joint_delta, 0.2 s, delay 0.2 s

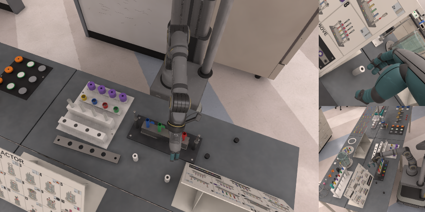R joints -12 12 9 85 -8 48 10, 534 167 148, -3 -2 -100, 97 23 -3, 45, tips 13 10 104, 20 68 105, 5 68 106. Torso joints 377. Base. Camera 830 205 990, -47 -17 -86, -38 93 2

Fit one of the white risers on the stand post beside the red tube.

R493673480377476436521501t500501500 B500500500
